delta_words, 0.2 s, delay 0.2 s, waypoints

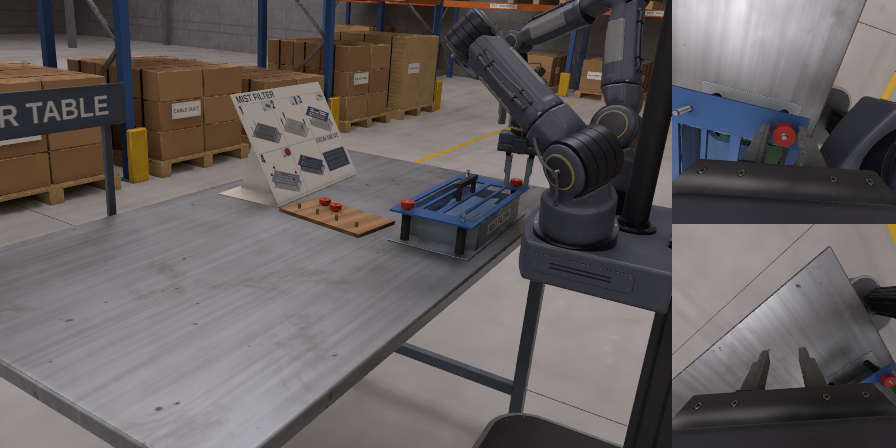R 512 298 1830, 0 100 0, 39 0 -92, 39. L 479 399 1551, 0 100 1, 92 0 -39, 37. Base. Camera 491, 2 33 94, 100 -5 0

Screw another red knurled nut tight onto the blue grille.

R left 1 L right 0 tipaway 0 close 9 B500501500
